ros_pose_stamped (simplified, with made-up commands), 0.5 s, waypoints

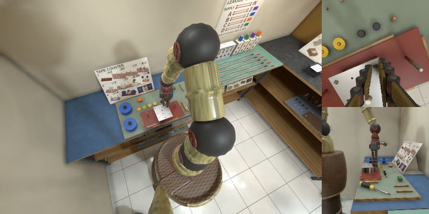R 450 -104 899, 0 0 -100, -46 -89 0, 14. Camera 35 159 1728, 43 -23 -87, -47 -88 0
pose: {position: {x: 0.4496, y: -0.1040, z: 0.8994}, orientation: {x: 0.972, y: -0.236, z: 0.001, w: 0.001}}
gripper: {position: 0.0140}

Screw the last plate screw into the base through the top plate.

pose: {position: {x: 0.4484, y: -0.1038, z: 0.8979}, orientation: {x: 0.971, y: -0.239, z: 0.000, w: 0.001}}
gripper: {position: 0.0071}
